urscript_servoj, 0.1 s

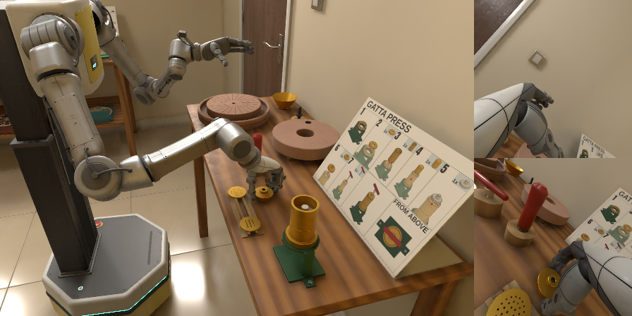R joints 15 42 -9 100 48 -68 -5, 626 -413 19, 0 0 -100, 92 39 0, 61, tips 12 12 134, 26 90 135, 7 89 136, -11 44 71. L joints 23 13 -41 123 -29 -52 117, 609 -22 328, 56 -82 -14, -82 -51 -28, 104, tips 9 10 133, 25 -112 135, 6 -113 135, -11 -113 131. Torso joints 763. Base. Camera 420 -1225 646, 13 84 -52, 99 -15 0
servoj([0.2537, 0.7381, -0.1527, 1.7534, 0.8436, -1.1914, -0.0870]) # right
rq_move(104) # right
set_thumb([0.012, 0.012, 0.134]) # right
set_index([0.026, 0.090, 0.135]) # right
set_middle([0.007, 0.089, 0.136]) # right
set_ring([-0.011, 0.044, 0.071]) # right
servoj([0.4051, 0.2351, -0.7111, 2.1400, -0.4981, -0.9014, 2.0338]) # left
rq_move(0) # left
set_thumb([0.009, 0.010, 0.133]) # left
set_index([0.025, -0.112, 0.135]) # left
set_middle([0.006, -0.113, 0.135]) # left
set_ring([-0.011, -0.113, 0.131]) # left
set_torso([0.763])
set_base([0.000, 0.000, 0.0000])

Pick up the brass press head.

servoj([0.2514, 0.7357, -0.1547, 1.7467, 0.8409, -1.1831, -0.0921]) # right
rq_move(158) # right
set_thumb([0.013, 0.024, 0.133]) # right
set_index([0.026, 0.082, 0.135]) # right
set_middle([0.007, 0.082, 0.135]) # right
set_ring([-0.011, 0.044, 0.070]) # right
set_base([0.000, 0.000, 0.0003])
